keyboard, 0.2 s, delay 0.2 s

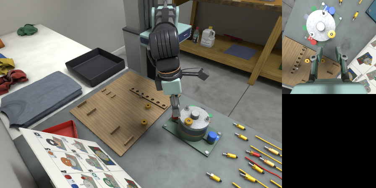R 93 418 378, 20 98 -10, -12 -7 -99, 40. Camera 581, -4 68 74, 100 6 0

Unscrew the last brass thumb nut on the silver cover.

> d3 f7 s1 i1 q1 j2
